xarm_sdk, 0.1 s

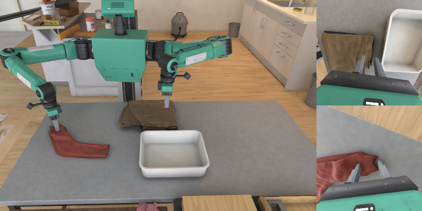R 544 -274 15, 7 5 -100, -81 -58 -8, 51. L 526 310 182, 0 0 -100, 100 0 0, 29. Base. Camera 1509 339 815, -83 -6 -55, -8 100 1
right.set_servo_cartesian([544.1, -273.7, 14.9, -175.3, -0.1, -54.7])
right.set_gripper_position(395)
left.set_servo_cartesian([526.4, 310.4, 182.1, -180.0, 0.1, 89.9])
left.set_gripper_position(227)
base.move(0.0, 0.0, 0.0)

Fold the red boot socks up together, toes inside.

right.set_servo_cartesian([544.7, -273.7, 11.3, -175.1, -0.1, -54.7])
right.set_gripper_position(394)
left.set_servo_cartesian([527.1, 310.1, 181.8, -180.0, 0.1, 89.9])
base.move(0.0, 0.1, 0.0)
